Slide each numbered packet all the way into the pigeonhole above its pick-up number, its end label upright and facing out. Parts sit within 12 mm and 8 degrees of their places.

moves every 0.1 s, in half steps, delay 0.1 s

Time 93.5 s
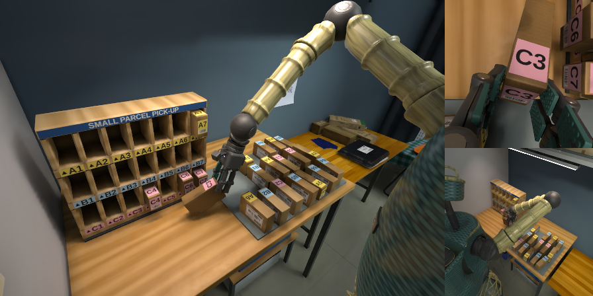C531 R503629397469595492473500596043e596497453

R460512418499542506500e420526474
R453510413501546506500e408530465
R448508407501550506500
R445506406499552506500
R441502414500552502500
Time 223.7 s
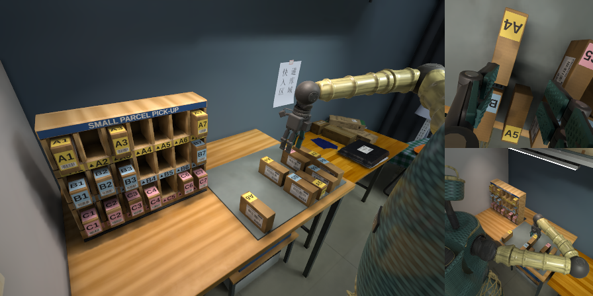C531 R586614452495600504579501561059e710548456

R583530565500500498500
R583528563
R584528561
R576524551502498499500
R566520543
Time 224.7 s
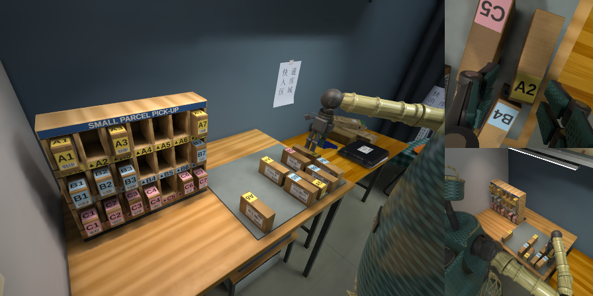C531 R622626476495600504578501562059e737577431

hold
hold
hold
hold
hold
hold
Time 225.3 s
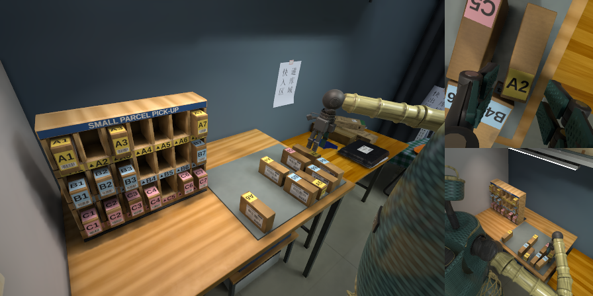C531 R623626477496600505578500562059e738577431

R499496498
hold
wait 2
R500512500
R502526500
R502540500
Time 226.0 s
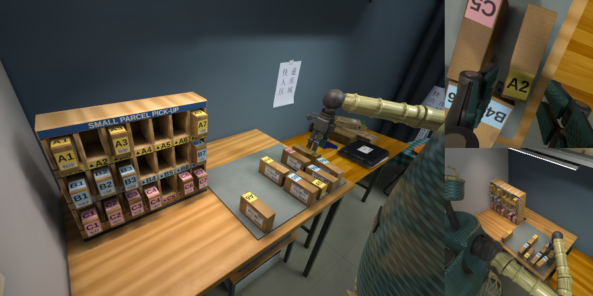C531 R623628477496600505578500562059e738577431

R500548498
R500552498
R499552498
R499544498
R500534498
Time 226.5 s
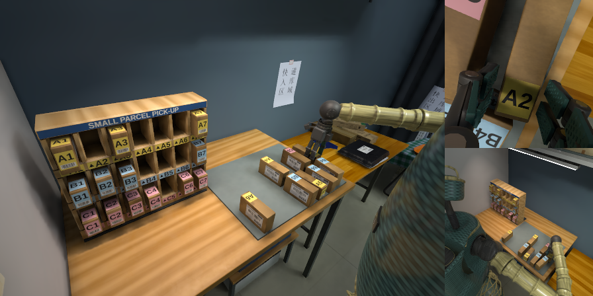C531 R623641477496600505578500562059e738576431

R500518498
hold
R498498500
R498498500502502500479
hold
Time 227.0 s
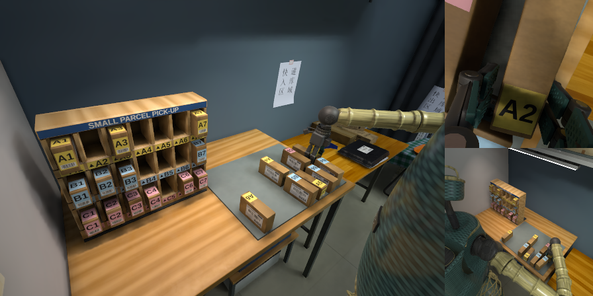C531 R623645477496600506579500562059e738576431

R500498500500500500500
hold
hold
R499498498
hold
hold
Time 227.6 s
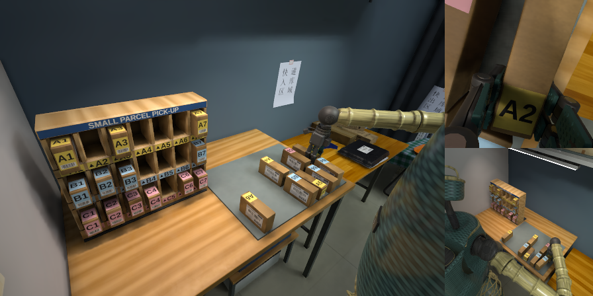C531 R623645477496600506579500562042e738576431

hold
R500476500
R500450500e503510495
R499424498e501512496
R497410497
R490410491
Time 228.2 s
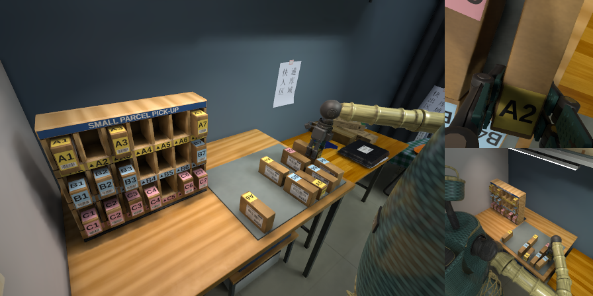C531 R623632477495600506579500562042e738578430

R479420485
R460430470
R441440453
R428448441
R420454438
